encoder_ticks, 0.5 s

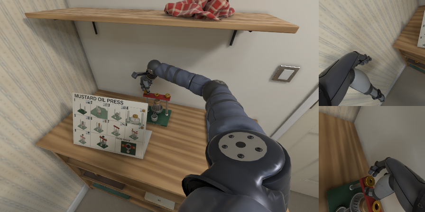R joints 64 61 -60 70 59 -59 29, 644 -513 193, -1 0 -100, 95 -32 -1, 38, tips 15 20 124, 24 73 125, 6 73 125, -10 40 63, -22 40 57. L joints 88 51 -55 105 68 -98 45, 556 253 427, 0 0 -100, -100 0 0, 96, tips 15 12 123, 21 -106 124, 4 -106 125, -13 -107 122, -28 -104 102. Torso joints 799. Base. Head -47 41. Camera 108 -62 669, 51 -55 -66, -73 -68 0
2773,2742,1370,2849,2721,1372,2376,38,15,20,124,24,73,125,6,73,125,-10,40,63,-22,40,57,3053,2633,1417,3244,2826,932,2560,96,15,12,123,21,-106,124,4,-106,125,-13,-107,122,-28,-104,102,799,0,0,2048,1513,2515

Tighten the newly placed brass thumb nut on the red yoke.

2800,2670,1459,2578,3101,1298,1542,38,15,20,124,24,72,125,5,73,125,-10,40,66,-21,39,59,3053,2633,1417,3243,2826,933,2559,96,15,12,123,21,-106,124,4,-106,125,-13,-107,122,-28,-104,102,799,0,0,2048,1514,2514
